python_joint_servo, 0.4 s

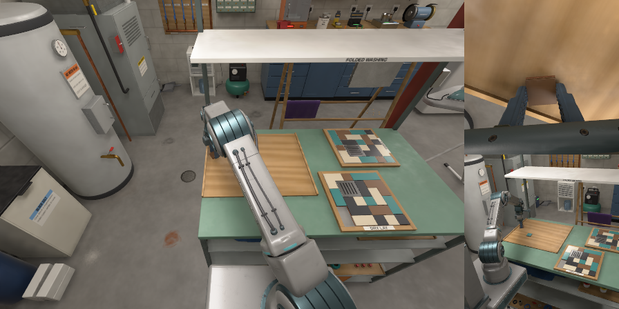R joints -29 61 -14 63 14 58 73, 674 248 26, 0 0 -100, -85 -52 0, 38. Torso joints 545. Base. Camera 4 152 717, 69 1 -72, 2 -100 0
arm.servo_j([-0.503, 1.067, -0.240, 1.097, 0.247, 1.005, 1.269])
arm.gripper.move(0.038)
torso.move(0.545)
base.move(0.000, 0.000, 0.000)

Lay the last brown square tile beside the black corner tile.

arm.servo_j([-0.502, 1.029, -0.244, 1.124, 0.244, 1.017, 1.267])
arm.gripper.move(0.028)
